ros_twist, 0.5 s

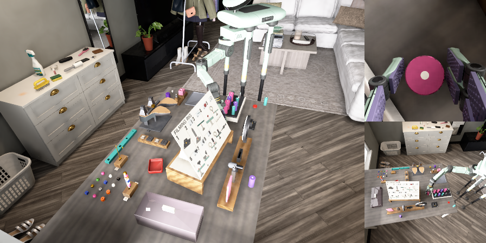R 656 604 42, -5 46 -89, 99 11 0, 54. Base. Camera 1404 1653 1063, -31 -72 -62, -90 44 -6

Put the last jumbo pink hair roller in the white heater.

twist: {linear: {x: 0.000, y: 0.000, z: 0.000}, angular: {x: 0.00, y: 0.00, z: 0.01}}
gripper: {position: 0.027}
cmd_vel: {linear: {x: 0.000, y: 0.000}, angular: {z: 0.000}}
